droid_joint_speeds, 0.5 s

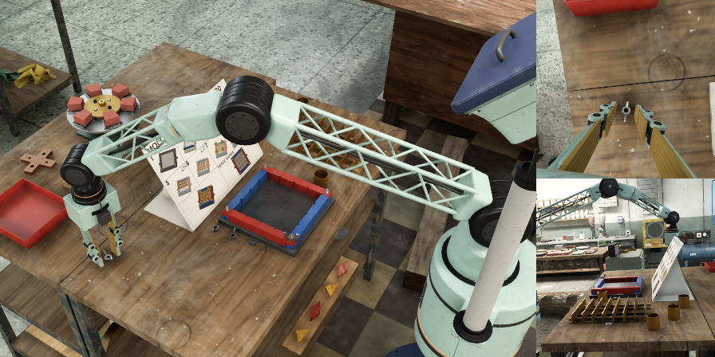R joints -25 64 58 0 58 38, 962 431 31, 0 0 -100, -23 -97 0, 45. Torso joints 165. Base. Camera -54 1171 1403, 39 -62 -68, -85 -53 0

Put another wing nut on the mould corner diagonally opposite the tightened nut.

[0.00, 0.01, 0.00, 0.00, 0.00, 0.00, 0.95, 0.000, 0.000, 0.000, 0.000]
